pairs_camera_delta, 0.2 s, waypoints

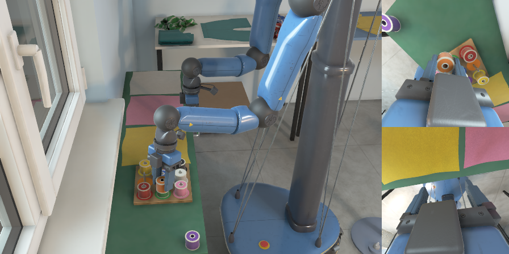R 3 -34 1619, 0 83 55, -7 -55 83, 94. L -87 172 1247, -8 89 45, -75 -36 56, 40. Base. Camera 1682, 0 -83 -55

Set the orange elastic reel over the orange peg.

R: position x=+0 y=+0 z=+0 | L: position x=-21 y=-17 z=+27 rotation rx=+0.1 ry=+0.5 rz=+0.6 grip=-3 | base forward=+0 left=+0 turn_left=+0.0
